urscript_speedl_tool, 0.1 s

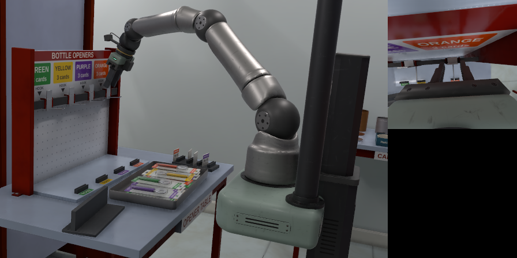R -295 197 1747, -39 91 14, 33 -1 95, 38. Base. Camera 1279, 1 19 98, 100 -7 0

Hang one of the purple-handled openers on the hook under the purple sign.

speedl(in_tool([-0.079, 0.002, -0.060, 0.00, 0.00, 0.00]), a=5)
rq_move(167)
set_base([0.000, 0.000, 0.00])
